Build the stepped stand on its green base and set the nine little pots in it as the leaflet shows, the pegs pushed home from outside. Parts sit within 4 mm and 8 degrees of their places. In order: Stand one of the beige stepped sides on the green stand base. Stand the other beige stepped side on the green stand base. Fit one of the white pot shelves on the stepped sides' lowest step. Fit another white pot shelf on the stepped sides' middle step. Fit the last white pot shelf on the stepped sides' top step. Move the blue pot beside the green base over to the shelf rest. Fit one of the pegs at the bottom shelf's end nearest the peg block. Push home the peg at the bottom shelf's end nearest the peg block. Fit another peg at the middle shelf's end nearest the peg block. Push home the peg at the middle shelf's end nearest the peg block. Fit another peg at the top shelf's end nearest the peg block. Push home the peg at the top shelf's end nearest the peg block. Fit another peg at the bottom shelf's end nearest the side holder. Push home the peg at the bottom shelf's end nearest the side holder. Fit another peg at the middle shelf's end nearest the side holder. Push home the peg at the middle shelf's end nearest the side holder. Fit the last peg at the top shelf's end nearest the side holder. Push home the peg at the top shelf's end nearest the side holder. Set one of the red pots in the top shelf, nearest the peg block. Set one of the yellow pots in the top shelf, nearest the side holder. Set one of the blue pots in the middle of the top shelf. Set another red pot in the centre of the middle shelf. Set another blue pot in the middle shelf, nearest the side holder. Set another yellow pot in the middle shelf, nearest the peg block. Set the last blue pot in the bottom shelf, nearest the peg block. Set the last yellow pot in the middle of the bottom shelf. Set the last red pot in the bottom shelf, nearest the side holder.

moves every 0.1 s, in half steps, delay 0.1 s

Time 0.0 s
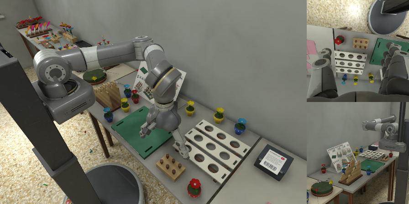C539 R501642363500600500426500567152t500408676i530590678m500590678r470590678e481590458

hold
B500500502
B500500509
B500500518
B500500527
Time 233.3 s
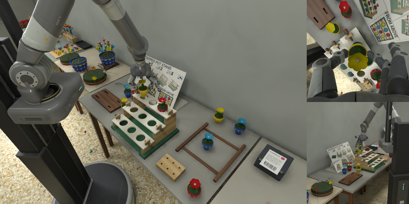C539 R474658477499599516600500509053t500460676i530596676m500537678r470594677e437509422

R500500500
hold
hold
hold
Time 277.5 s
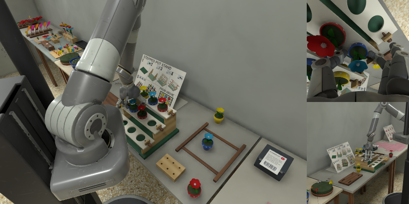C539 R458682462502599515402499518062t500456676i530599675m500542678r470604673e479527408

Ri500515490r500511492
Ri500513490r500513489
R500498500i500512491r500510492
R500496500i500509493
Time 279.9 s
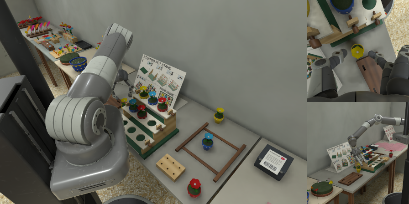C539 R438685494508595470403500474063t500456676i530622659m500542678r470625657e460569433

R500502500
R500498500500500500500
hold
hold
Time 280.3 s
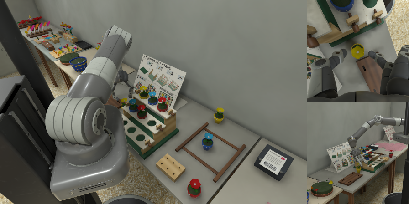C539 R438686494508595470403500474063t500456676i530622659m500542678r470625657e459571433

hold
R500522500t500497500m500503500
R499548502
R499562502
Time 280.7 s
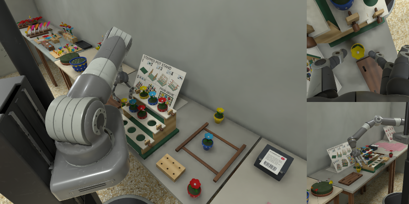C539 R438689494508595470403500474065t500455676i530622659m500543678r470625657e458573433

R501562502
R502552499
R499538498e504530501
R499520498
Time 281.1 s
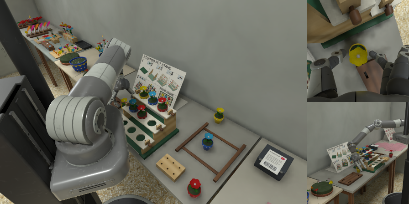C539 R438701495508595470403500474068t500453676i530622659m500545678r470625657e456584434

hold
hold
R500500500
hold
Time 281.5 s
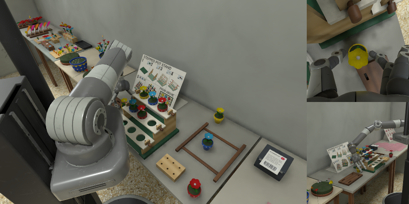C539 R438703495508595470403500474068t500453676i530622659m500545678r470625657e456586434

Rt500504500i500503498m500496500
Rt500511500m500489500
Rt500503499i500501499m500495499r500498501
Rt500502500i500501499m500498500r500499500
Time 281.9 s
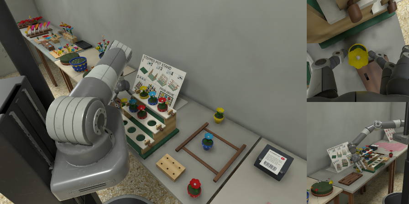C539 R438703495508595470403500474057t500458676i530624658m500539678r470625657e456586434

Rt500501500m500497500
Rt500505500i500497502m500492499r500499502
Rt500508499i500493506m500488498r500497503
Rt500509498i500492506m500488497r500492506
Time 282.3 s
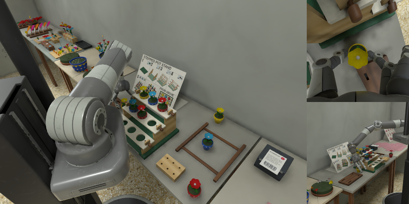C539 R438703495508595470403500474055t500459676i530622659m500537678r470624658e456586434

Rt500509498i500492506m500487497r500492506
R500494500i500492506r500492506
R500488500i500492505r500492505
R501478498i500492505r500492505
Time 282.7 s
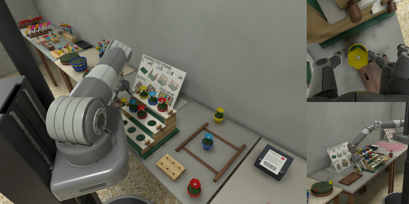C539 R438702495508595470403500474054t500460676i530613666m500537678r470614665e456586434

R501462498500498500500i500492505r500492505
R505432495500496500500i500492505r500493504
R507410490501494502500i500492505r500493504
R511396487502494501500i500491504r500493504
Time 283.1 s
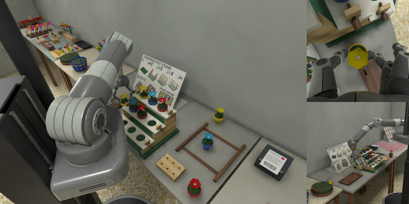C539 R438691494509595471404500472054t500460676i530603672m500537678r470605671e458577434

R512392482500492500500
R513394480500488500500i500495502r500495503
R520398474501486502500r500494503
R535414453501474504500e543410455
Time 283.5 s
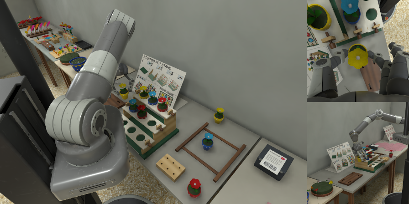C539 R441668490510596473407500464054t500460676i530595676m500537678r470598674e464556429

R550432434501464504500e555410443
R558448424502458501500e553412436
R559456419502454501500
R560462417500452500500
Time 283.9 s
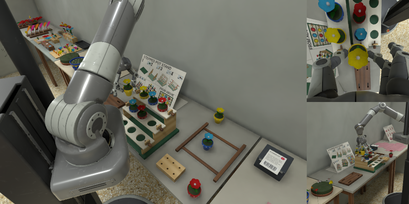C539 R453654475515597480421500439054t500460676i530595676m500537678r470594676e475536416

R562468416500452500500
R564482416499452498500
R565496413499452496500
R563504414499450496500
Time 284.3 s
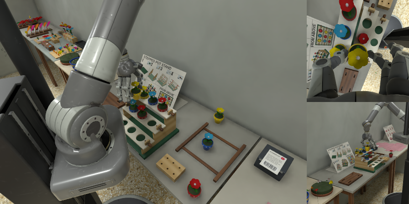C539 R467649457522597488449501414053t500460676i530595676m500537678r470594676e482519399

R563508414497452497500
R557520422496458495500
R548536435496462495500e515490471
R537560452497472497500e522516504
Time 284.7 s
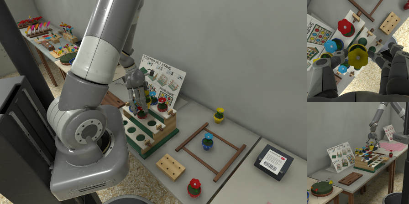C539 R480652439529596496482501402053t500460676i530594676m500537678r470594676e485510385

R524578468499484496500e524536535
R514574482499490496500e518542543
R507558490499494498500e512536536
R503530495
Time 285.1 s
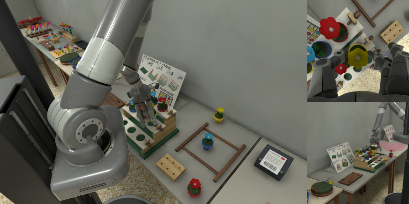C539 R485668433531595499495500400053t500460676i530594676m500537678r470594676e490516389

R501508498
hold
hold
hold
R497508503
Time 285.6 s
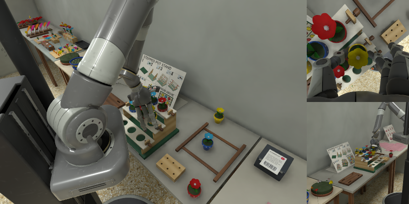C539 R485671432531595499496500400053t500460676i530594676m500537678r470594676e491519392

R495518504
R497522503
R500522500
R499528498
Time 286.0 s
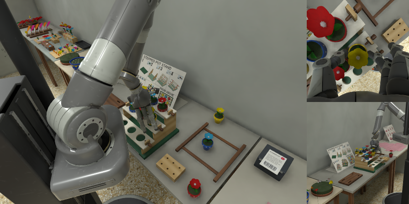C539 R485674433531595499496500400053t500460676i530594676m500537678r470594676e491521395

R499532498
R500528500
R500520500
hold
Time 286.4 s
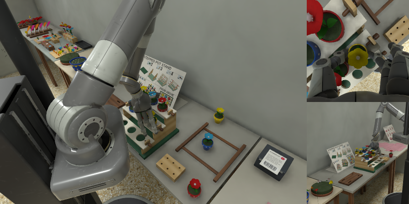C539 R485681433531595499496500400053t500460676i530594676m500537678r470594676e492526399

R500502500
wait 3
Rt500504499m500494499
Rt500501500m500499500
Rt500498500m500501500
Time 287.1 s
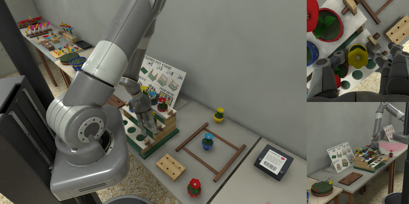C539 R485682433531595499496500400055t500460676i530594676m500538678r470594676e493528400

Rt500497500m500503500
Rt500496500m500503500
hold
Rt500498500i500511494m500502500r500511494
Ri500520489r500520489
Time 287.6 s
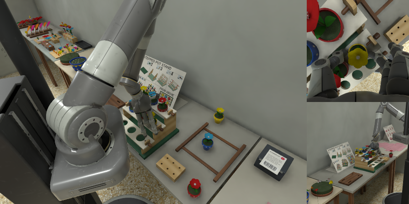C539 R485682433531595499496500400061t500456676i530595676m500541678r470594676e493528400

Ri500520488r500520489
R500498500i500515490r500515490
Ri500512491r500512491
R500496500r500509493
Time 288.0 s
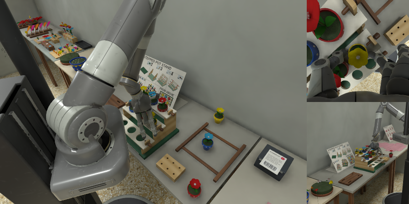C539 R485681433531595499496500400062t500456676i530616663m500542678r470616664e493527400

R500484500i500506495r500507495
R500466500i500503497
R499448498
R499436498r500501499
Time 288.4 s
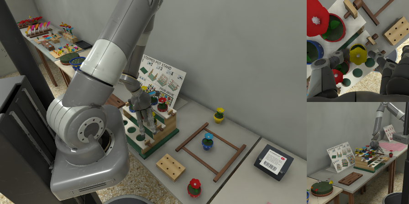C539 R485676433531595499496501400063t500456676i530623658m500542678r470623658e492524397

R506428498500502500500
R513418496501506502500r500502498e490444432
R528418490503514503500e495446421
R548428485506522507500
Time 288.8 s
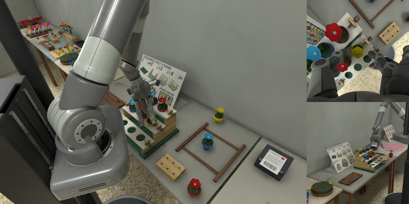C539 R487659432530595499492502400063t500456676i530624657m500542678r470623659e488512385

R567458479508532508500
R586496474511542509500
R596526471511546511500r500503497
R596542471511546511500
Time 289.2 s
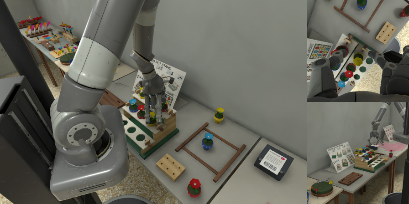C539 R502653427524597499466507406063t500456676i530624657m500542678r470623659e490506370

R592548472510546512500
R590550471509544510500
R590552471508544508500
R588552472507544510500
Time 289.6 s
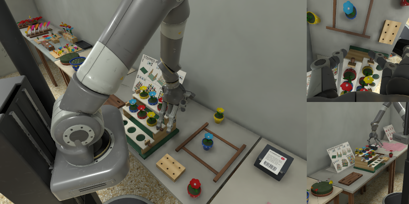C539 R523664421515599499435509425063t500456676i530624657m500542678r470622659e504513365

R588552472505544511500
R590552473505544509500
R588552473505544509500
R588552472505542509500
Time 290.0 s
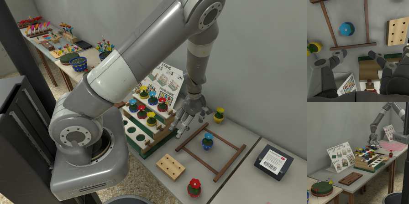C539 R542676415506600499412505452063t500456676i530624657m500542678r470622659e518526360

R578546474502538508500
R559536481502530506500
R537522490501518502500
R515508496500508500500
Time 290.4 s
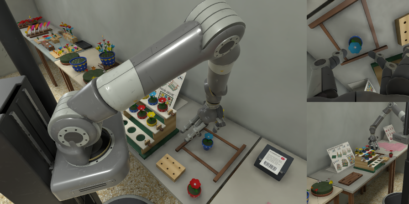C539 R558685410500600500403500477063t500456676i530624657m500542678r470622659e529539354

hold
hold
hold
hold
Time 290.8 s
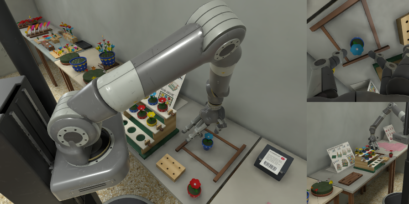C539 R559686410500600500402500479063t500456676i530624657m500542678r470622659e530540354

hold
R504522499t500497500m500503500
R506546500
R504562501m500503500
R502564501
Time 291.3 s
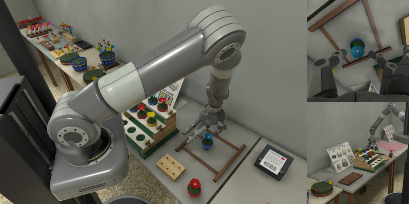C539 R559691410500600500402500479066t500454676i530624657m500543678r470622659e531544355

R498552501
R500536500
R499518498
R500506500
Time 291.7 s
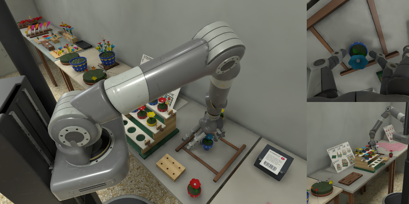C539 R559702410500600500402499479068t500453676i530624657m500545678r470622659e534553359

hold
hold
Rt500504500m500496500r500502498
Rt500511500m500489500
Rt500503500i500499501m500495499
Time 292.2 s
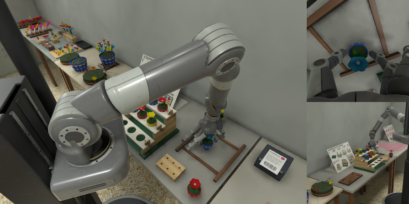C539 R560703410500600500402500478065t500454676i530624657m500543678r470622659e534553359

Rt500502500i500501500m500498500
Rt500501500m500497500
Rt500505499i500497503m500492499r500501499
Rt500508499i500493506m500488498r500497502
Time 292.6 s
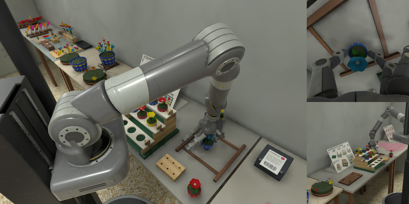C539 R560703410500600500402500478058t500458676i530625656m500539678r470621660e534553359

Rt500508498i500493506m500488497r500493505
R500498500t500509499i500492506m500488498r500492506
R500494500i500492506r500495503
R500490500i500492506r500498501
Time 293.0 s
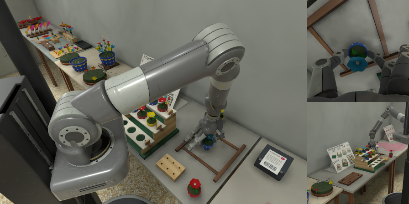C539 R560703410500600500402500478054t500459675i530618663m500537678r470611668e534553359

R498480499i500492505m500487497
R492468500i500492505r500503498
R474454503500504500500i500492505
R455442504500508500500i500492505
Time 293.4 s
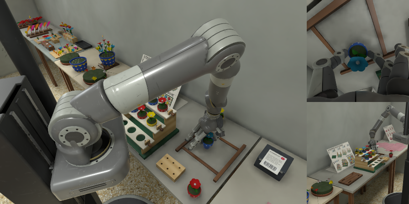C539 R559699410500600500402500478054t500460676i530608670m500537678r470603673e533549358

R438436507500510500500i500492504
R427434506500512500500e461432501
R423434507498514501500
R421436507499514502500i500496502r500503498
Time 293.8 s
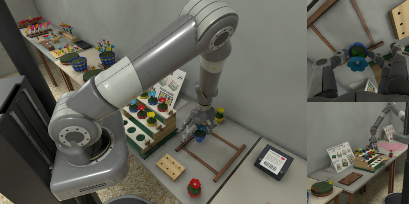C539 R546685411501600501401501486054t500460676i530598675m500537678r470605672e525534358

R419440506501512502500
R417444507501512502500
R415446507499514502500
R411450510499516502500
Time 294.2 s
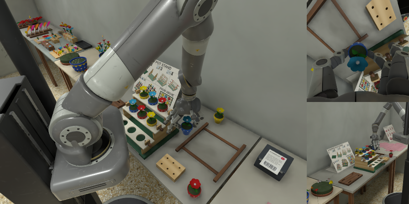C539 R528671413501600501400501496054t500460676i530595676m500537678r470605672e514520359

R408466511498516501500
R403480508498516501500
R399488509501516502500
R399492509501516502500
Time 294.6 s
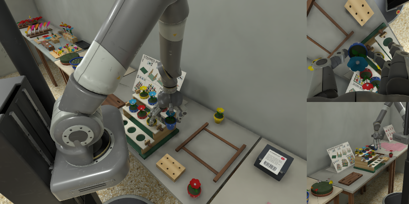C539 R507663415501600500400501509054t500460676i530595677m500537678r470605672e501510364

R401494509501516502500
R401498509501516502500
R411518508499514502500
R423538507498512501500
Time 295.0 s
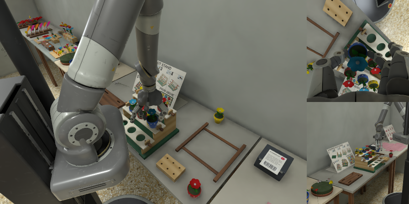C539 R485662417500600501402500521054t500460676i530595677m500537678r470605672e489505371

R441560506500510500500e481532580
R459574503501508502500e496550584
R475572501501504502500e483548580
R486556502e463536568
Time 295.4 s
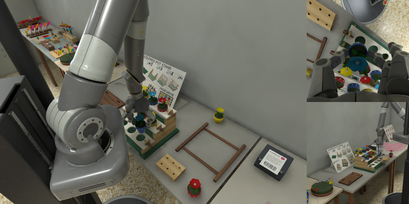C539 R471675418500600500404500529054t500460676i530595677m500537678r470605672e484512389

R492530500e470518542
R498508499e485504514
Re496500501
hold
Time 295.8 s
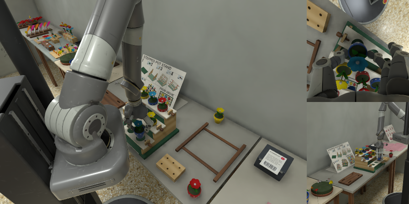C539 R469683418500600500404500530054t500460676i530595677m500537678r470605672e479517399

hold
hold
R500500500
R500504500500502500500
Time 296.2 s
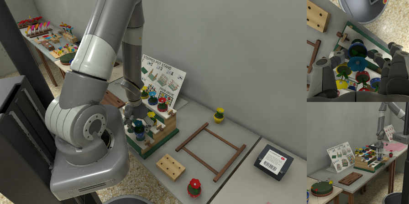C539 R469683418500600500404500530054t500460676i530595677m500537678r470605672e479517399

R500512500
R499520498
R499522498
R499522498
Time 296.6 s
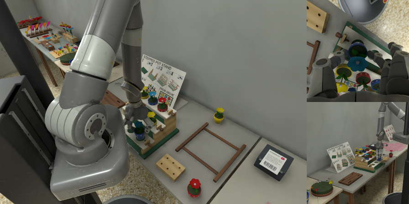C539 R469685418500600500405500530054t500460676i530595677m500537678r470605672e476519402

R499524498
R500526500
R501524502
R501520502
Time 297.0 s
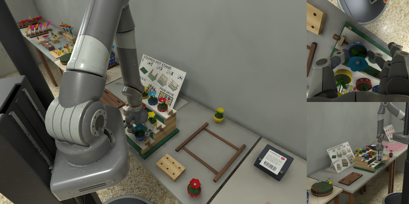C539 R469691418499600500405500530054t500460676i530595677m500537678r470605672e463524411

R500512500
R500504500
R500500500
hold
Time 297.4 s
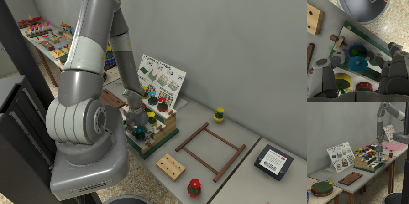C539 R469694418500600500405500530054t500460676i530595677m500537678r470605672e457527415

hold
Rt500506499m500491498r500502499
Rt500502500m500497500r500501500
Rt500499500m500501500
Rt500498500m500502500
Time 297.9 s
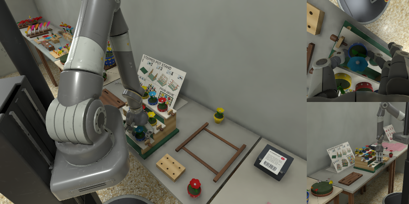C539 R469694418500600500405500530055t500459676i530595677m500538678r470606672e457527415

Rt500496500m500503500
Rm500503500
Ri500502499r500502499
Rt500499500i500516491r500508494
Ri500519489r500510493
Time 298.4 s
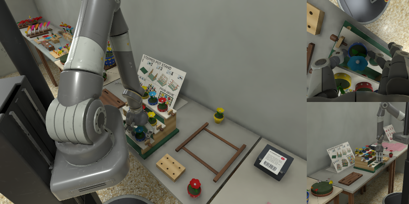C539 R469694418500600500405500530062t500456676i530595677m500541678r470605672e457527415

Ri500519488r500515488
Ri500515489r500511491
R500496500i500512491r500510492
R500494500
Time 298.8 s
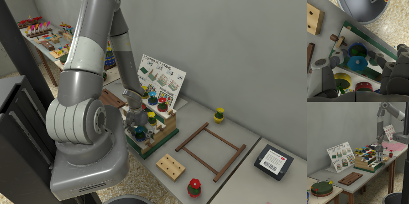C539 R469694418500600500405500530063t500456676i530616664m500542678r470618662e457527415

R499486498i500504496
R499476498i500501499r500501499
R499472498i500501499e569472458
R502470499e586474449
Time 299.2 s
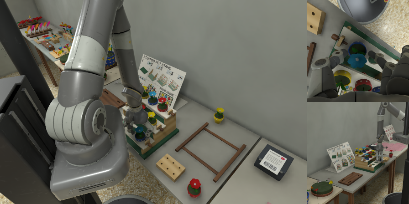C539 R469691418500600500405500530063t500456676i530623658m500542678r470624657e462523411

R502462501e581472440
R500454500e563468437
R509448502e550466434
R525442508502504499500e549466428
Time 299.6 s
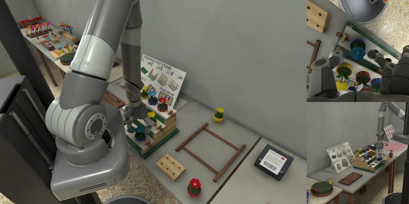C539 R469682418500600500405500530063t500456676i530625657m500542678r470625657e478517398

R545438514502508499500e552468419
R564438520500510500500
R573440525500512500500
R578440528501512498500
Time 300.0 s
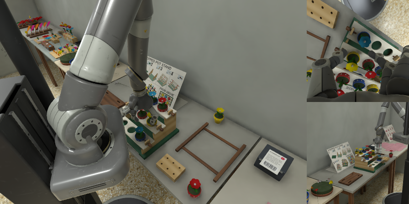C539 R478668421501600501406501535063t500456676i530624657m500542678r470625657e488509381

R583442531503512497500
R587446530503514497500
R590452531501514498500
R592462533501514498500
